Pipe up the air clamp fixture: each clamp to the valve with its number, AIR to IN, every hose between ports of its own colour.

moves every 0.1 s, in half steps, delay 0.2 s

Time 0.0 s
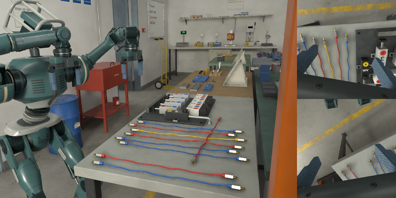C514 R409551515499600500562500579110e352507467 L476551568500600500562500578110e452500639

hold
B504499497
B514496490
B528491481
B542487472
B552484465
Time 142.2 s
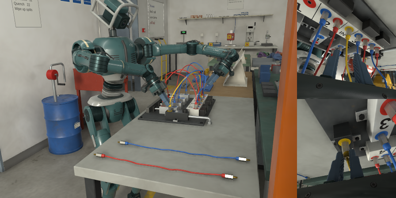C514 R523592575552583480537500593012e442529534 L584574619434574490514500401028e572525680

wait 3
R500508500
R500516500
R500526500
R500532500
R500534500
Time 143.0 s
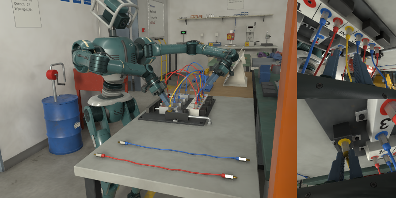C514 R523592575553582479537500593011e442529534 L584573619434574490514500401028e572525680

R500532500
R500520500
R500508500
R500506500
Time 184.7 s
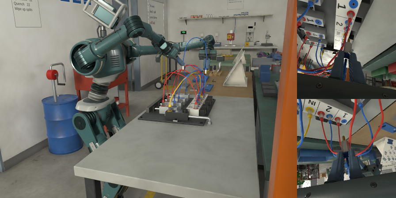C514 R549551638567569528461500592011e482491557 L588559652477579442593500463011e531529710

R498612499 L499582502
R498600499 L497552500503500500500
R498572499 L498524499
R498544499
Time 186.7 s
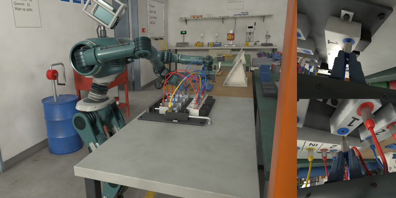C514 R548586638566570529460500592011e491513559 L587590652478578442593499463011e530542710

L499552502
L499554502
L499558502
L499560504
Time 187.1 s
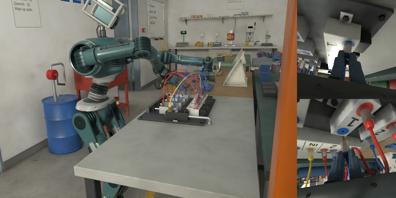C514 R548586638566569529460500592011e491513559 L587591652477577440593499463011e530543709

L499554504
L499530504
L499504504
L500498503
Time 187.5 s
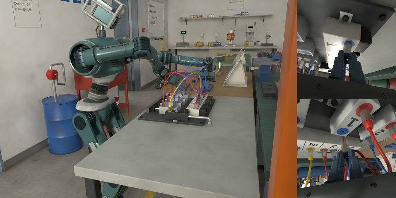C514 R548586638566569529460500592011e491513559 L587591652477576439593498463011e530544709

hold
R499498502
hold
L500498503500498500517
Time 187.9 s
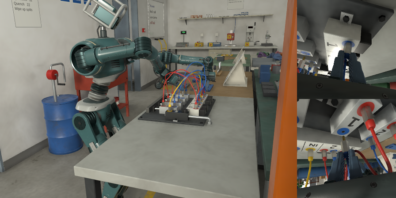C514 R549587638566570529460500592011e491513559 L587591652477579443593500463011e530543710

R499508502
R499514502 L499498502500500500500
R499518502
R500516500 L500502500
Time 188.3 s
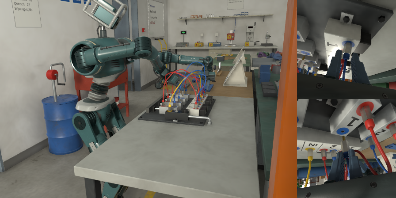C514 R549587638566570529460500592011e491514559 L587591652478579442593500464025e529542710

R500518500
R500520500
R500522500
R500530500 L502498501
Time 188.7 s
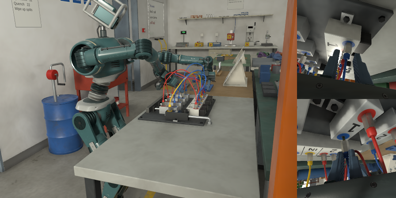C514 R549590638566569529460500592011e491516559 L587591652477579443593500463028e530542710

R500534500 L506486509
R497538498 L510470520
R497546498 L517448533
R497552498 L520432540
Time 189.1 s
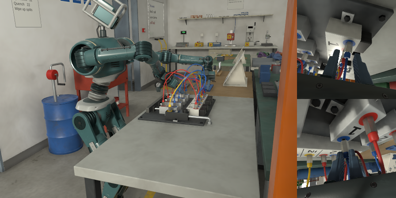C514 R549592638568568529460501592011e491519559 L587589653477579443593500463028e530542710

R497552498 L516438535
R498542499 L513458523
R498524499 L510482510
R497506500
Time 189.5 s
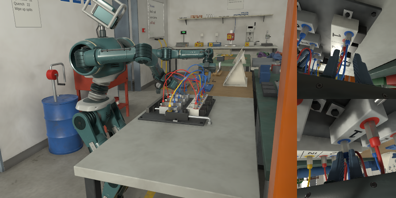C514 R549593638569566530460501592011e492521558 L590576660478579443593500464028e530536711

R497502500
hold
hold
L500500500
